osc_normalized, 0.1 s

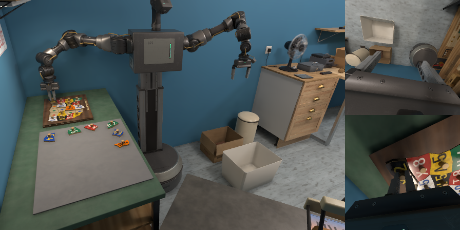R -83 -734 45, 0 0 -100, 7 100 0, 15. L 360 522 257, 0 0 -100, 0 -100 0, 110. Base. Camera 1589 -471 718, -82 33 -46, 35 93 4

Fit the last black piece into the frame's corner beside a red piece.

[-0.009, 0.004, -0.007, 0.000, 0.000, 0.000, 0.83, 0.000, 0.000, 0.000, 0.000, 0.000, 0.000, -1.00, 0.000, 0.000, 0.000]
